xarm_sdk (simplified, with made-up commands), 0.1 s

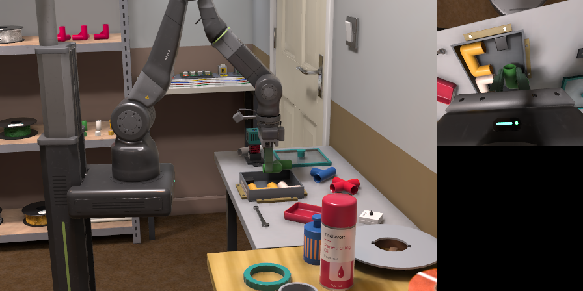R 453 -96 64, 0 0 -100, -2 100 0, 26. Base. Camera 285 -1876 654, 1 96 -28, 100 -2 -2
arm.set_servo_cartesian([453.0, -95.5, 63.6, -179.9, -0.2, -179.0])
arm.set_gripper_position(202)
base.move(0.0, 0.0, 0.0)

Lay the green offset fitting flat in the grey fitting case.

arm.set_servo_cartesian([453.7, -102.5, 59.0, -179.7, 0.2, -173.5])
arm.set_gripper_position(0)
base.move(0.0, -0.1, 0.0)
